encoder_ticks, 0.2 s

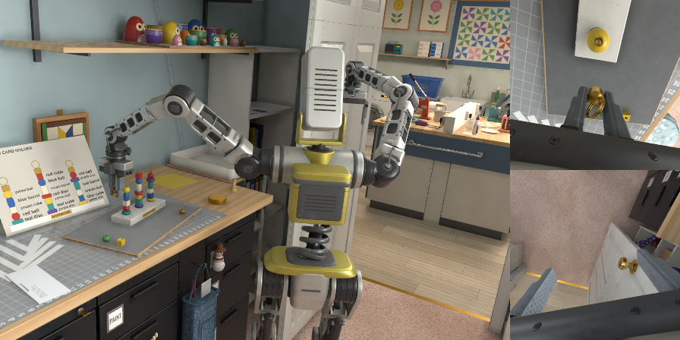R joints 144 20 -127 64 -41 102 -148, 471 -172 394, 0 0 -100, 0 100 0, 110. L joints 12 134 -76 83 153 -57 92, 113 680 143, -1 1 -100, -41 -91 0, 21. Torso joints 423. Base. Camera -1425 215 719, 96 -1 -29, 1 -100 7
3684,2277,601,2777,1583,3209,367,110,2188,3573,1182,2997,3786,1403,3092,21,423,0,0,2048

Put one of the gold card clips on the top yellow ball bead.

3684,2277,601,2775,1584,3210,367,110,2171,3593,1267,3007,3759,1362,3450,0,423,0,0,2048
